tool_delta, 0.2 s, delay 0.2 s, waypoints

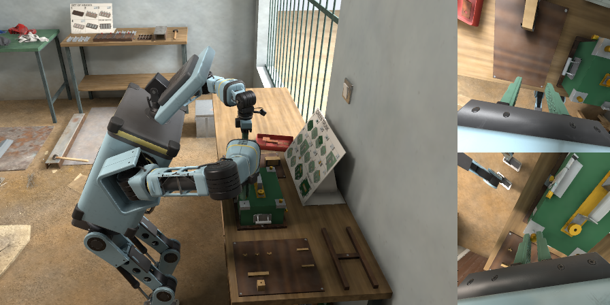R 63 939 1216, 0 100 0, 66 0 75, 13. L 76 917 1598, 1 100 1, 8 1 -100, 48. Base. Camera 1089, 0 52 85, 100 0 0

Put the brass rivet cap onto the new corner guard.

R499498518500500500488 L500500500 B500500500
